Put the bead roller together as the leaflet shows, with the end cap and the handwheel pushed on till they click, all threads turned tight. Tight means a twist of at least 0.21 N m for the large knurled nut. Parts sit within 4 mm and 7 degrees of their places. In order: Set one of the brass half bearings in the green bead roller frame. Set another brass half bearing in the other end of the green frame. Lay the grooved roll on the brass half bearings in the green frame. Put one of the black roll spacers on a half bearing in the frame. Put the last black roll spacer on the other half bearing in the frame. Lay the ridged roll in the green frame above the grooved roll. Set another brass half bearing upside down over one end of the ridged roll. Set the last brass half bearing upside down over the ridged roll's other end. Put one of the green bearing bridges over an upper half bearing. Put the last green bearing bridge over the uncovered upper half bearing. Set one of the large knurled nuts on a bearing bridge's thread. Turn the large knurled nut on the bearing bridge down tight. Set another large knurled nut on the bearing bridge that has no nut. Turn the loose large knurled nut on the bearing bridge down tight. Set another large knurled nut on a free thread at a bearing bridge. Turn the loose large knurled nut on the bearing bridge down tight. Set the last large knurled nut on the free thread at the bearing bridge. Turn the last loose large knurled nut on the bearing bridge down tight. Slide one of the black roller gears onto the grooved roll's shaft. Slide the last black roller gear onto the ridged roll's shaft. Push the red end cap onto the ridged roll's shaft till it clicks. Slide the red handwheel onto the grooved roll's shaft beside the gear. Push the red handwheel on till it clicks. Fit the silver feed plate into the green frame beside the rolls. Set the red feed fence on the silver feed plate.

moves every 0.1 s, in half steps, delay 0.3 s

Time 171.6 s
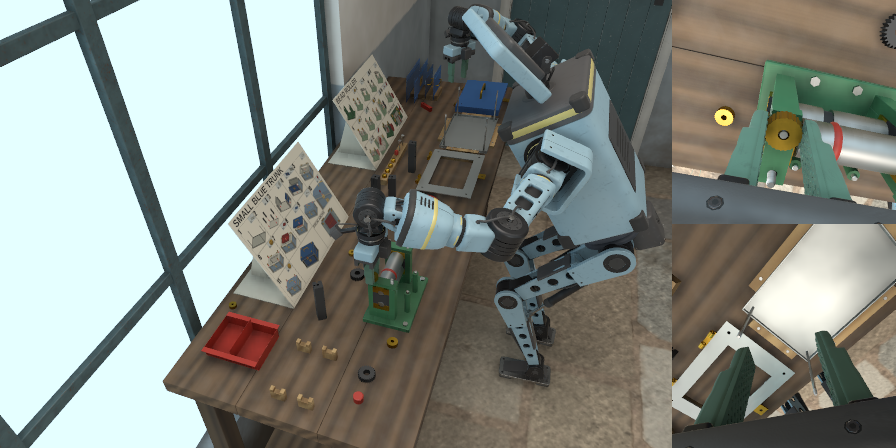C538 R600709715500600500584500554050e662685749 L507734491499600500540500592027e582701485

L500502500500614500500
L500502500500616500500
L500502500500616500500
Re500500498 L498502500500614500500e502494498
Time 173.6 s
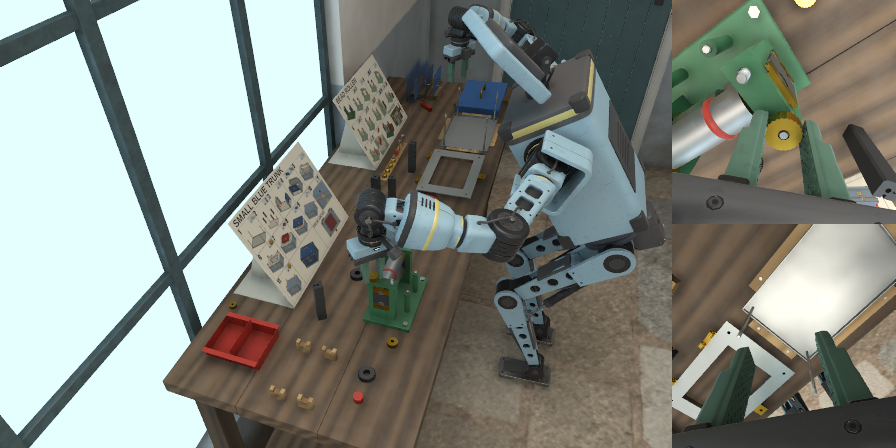C538 R601709715500600500584500554050e662686749 L507734491499600501401499483027e582701485

L500502502500614500500
L500502502500616500500
L500502502500616500500
L500502502500606500500
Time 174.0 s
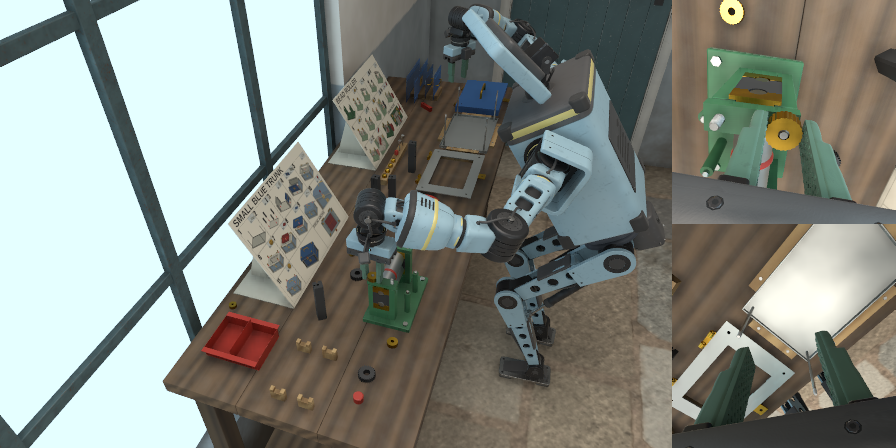C538 R601709715500600500584500554050e662686749 L507734491499600501423499563027e582701485

L500502502500568500500
hold
hold
hold
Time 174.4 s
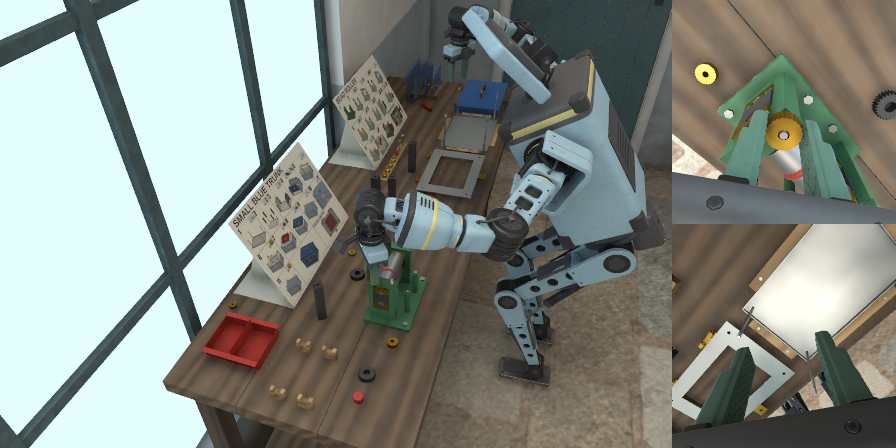C538 R601709715500600500584500554050e662686749 L507734491499600501491499600027e582701485

L500502502500500500510
L500502502500500500507
L500500500
hold
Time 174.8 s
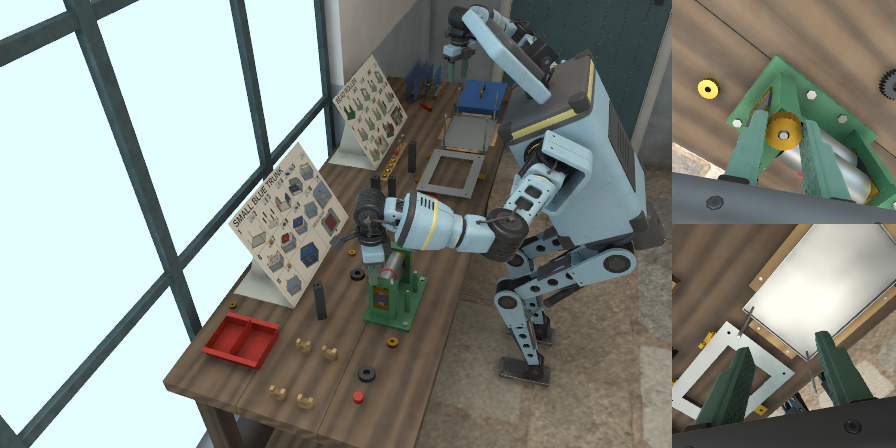C538 R600709715500600500584500554050e662686749 L507734491499600501496499600027e582701485

L500500500500474500500
L500500500500428500500
L500500500500396500500
L500500500500388500500
